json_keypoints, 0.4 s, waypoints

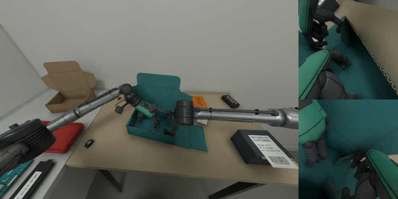R 475 -63 41, -4 2 -100, 98 -17 -5, 28, tips 15 17 107, 16 77 107, 6 43 74, -10 40 66, -21 39 59. L 499 66 17, 1 -1 -100, 14 99 0, 67, tips 15 -6 124, 24 -89 126, 7 -88 125, -10 -41 64, -21 -40 59. Base. Head 7 29. Camera 169 10 453, 77 11 -63, 12 -99 -2
{"right": {"points": [480.5, -64.6, 161.0, 451.8, -58.4, 42.2, 499.0, -66.7, 40.0], "thumb": [14.7, 17.2, 106.5], "index": [16.1, 76.8, 107.2], "middle": [6.0, 43.5, 74.0], "ring": [-9.9, 40.3, 65.9], "little": [-21.0, 39.2, 59.4]}, "left": {"points": [497.7, 66.8, 136.9, 504.9, 109.2, 16.8, 492.5, 23.1, 17.1], "thumb": [14.6, -6.1, 124.2], "index": [23.9, -88.5, 125.7], "middle": [6.5, -87.5, 124.9], "ring": [-9.5, -40.5, 64.4], "little": [-21.5, -39.6, 58.7]}, "base": [0.0, 0.0, 0.000], "head": [0.122, 0.497]}

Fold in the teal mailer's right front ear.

{"right": {"points": [475.8, -40.3, 157.9, 441.4, -33.1, 40.6, 488.9, -40.6, 36.2], "thumb": [16.7, 17.0, 106.6], "index": [15.9, 76.7, 107.2], "middle": [6.0, 43.5, 74.4], "ring": [-9.9, 40.3, 66.3], "little": [-20.7, 39.3, 59.4]}, "left": {"points": [498.0, 66.8, 122.2, 504.9, 112.3, 2.9, 492.4, 25.0, 1.6], "thumb": [14.7, -5.9, 124.6], "index": [23.6, -88.4, 125.7], "middle": [6.6, -88.7, 125.0], "ring": [-9.6, -40.5, 63.7], "little": [-21.3, -39.6, 58.8]}, "base": [0.0, -0.1, 0.000]}
